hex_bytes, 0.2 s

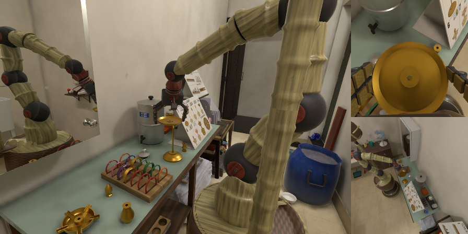R -24 269 840, -8 87 48, 99 1 16, 124. Base. Camera 501, 1 29 96, 100 -2 0

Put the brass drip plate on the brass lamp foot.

80788D82E7F97F78171E7800800800
